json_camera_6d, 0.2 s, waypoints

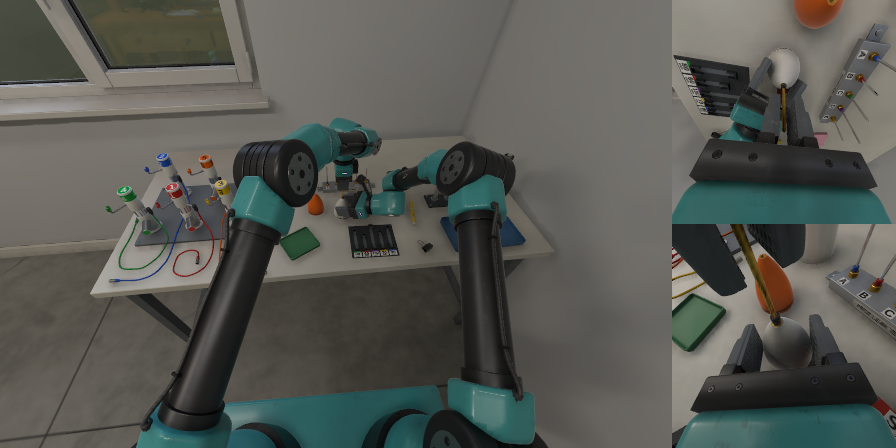R 26 -71 982, -88 -3 48, 36 -70 62, 58. L 23 -135 910, 0 66 75, -6 -75 66, 13. Camera 739, 0 -66 -75
{"right": {"position": [0.026, -0.071, 0.982], "rotation": [-0.317, -0.713, -0.625, 0.358, -0.701, 0.617], "gripper": 0.058}, "left": {"position": [0.023, -0.135, 0.910], "rotation": [-0.998, 0.043, -0.038, -0.057, -0.752, 0.657], "gripper": 0.013}}

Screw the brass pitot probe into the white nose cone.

{"right": {"position": [0.026, -0.071, 0.982], "rotation": [-0.319, -0.709, -0.629, 0.353, -0.705, 0.615], "gripper": 0.049}, "left": {"position": [0.023, -0.135, 0.910], "rotation": [-0.872, 0.367, -0.323, -0.489, -0.657, 0.573], "gripper": 0.013}}
